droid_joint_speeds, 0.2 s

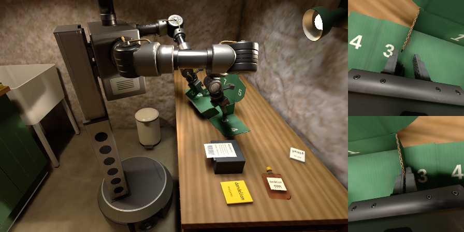R joints 93 32 -119 114 -58 -36 -13, 545 -229 43, 48 -1 -88, 0 -100 0, 2. L joints 96 -6 -124 100 -64 -33 16, 545 14 50, 56 0 -83, -1 -100 0, 34. Torso joints 720. Base. Camera -47 -907 598, 32 76 -56, 92 -40 -2

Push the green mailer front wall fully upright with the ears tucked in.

[0.00, -0.02, 0.00, -0.02, 0.00, 0.01, 0.00, 1.00, -0.07, 0.06, -0.04, -0.28, 0.22, 0.06, -0.36, 0.69, -0.001, 0.000, 0.000, 0.00]
